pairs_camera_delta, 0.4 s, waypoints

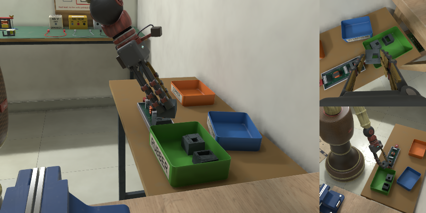R 12 -20 828, 52 81 26, -15 39 -91, 51. Camera 451, 4 -92 -40

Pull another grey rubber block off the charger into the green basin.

position x=+4 y=+25 z=-41 rotation rx=+0.7 ry=-19.0 rz=-9.0 grip=-9
